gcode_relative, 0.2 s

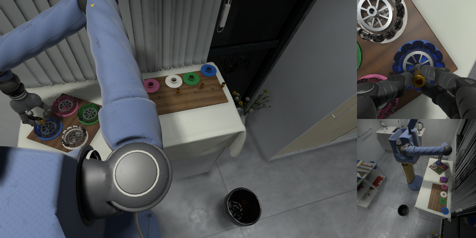R 547 248 1014, -2 1 -100, -38 93 2, 10, tips 0 -16 176, 15 16 178, -15 16 178. Base. Camera -48 -267 1908, 50 -14 -86, -16 -99 7

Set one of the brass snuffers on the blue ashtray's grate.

G91 G1 X-0.7 Y-0.3 Z-17.7 A0.2 B0.5 C0.0 S0.0
